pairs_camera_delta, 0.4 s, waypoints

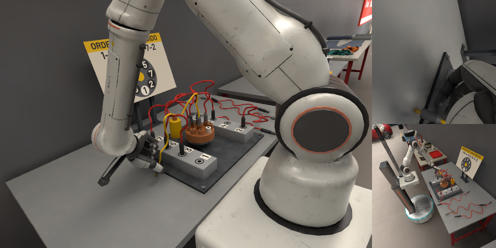R -98 157 805, 65 52 55, -52 -22 82, 15, tips 24 41 154, 24 93 156, 9 62 105, -14 57 94, -30 56 84. Base. Camera 1328, -7 -90 -43

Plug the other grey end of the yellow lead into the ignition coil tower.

position x=+3 y=+2 z=+3 rotation rx=+0.1 ry=-0.2 rz=+0.1 grip=-1 thumb thumb_x=+0 thumb_y=+1 thumb_z=+0 index index_x=+0 index_y=-2 index_z=+0 middle middle_x=+0 middle_y=+0 middle_z=-1 ring ring_x=+0 ring_y=+0 ring_z=-1 little little_x=+0 little_y=+0 little_z=+0 | base forward=+0 left=+0 turn_left=+0.0
